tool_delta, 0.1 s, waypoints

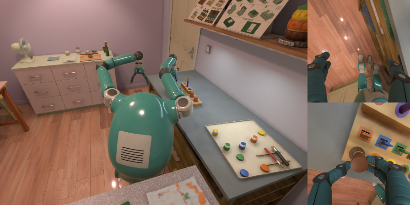R 177 700 1358, 2 100 -5, 62 -5 -78, 32, tips 0 -25 145, 12 24 146, -12 24 146. L -116 647 1261, 0 100 0, 98 0 -21, 126, tips 0 75 145, 12 -74 147, -12 -74 147. Base. Camera 796, 1 56 83, 100 -1 0

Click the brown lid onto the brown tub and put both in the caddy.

R500496505501500499485t500521492i500483494m500483494 L500500500 B500500500
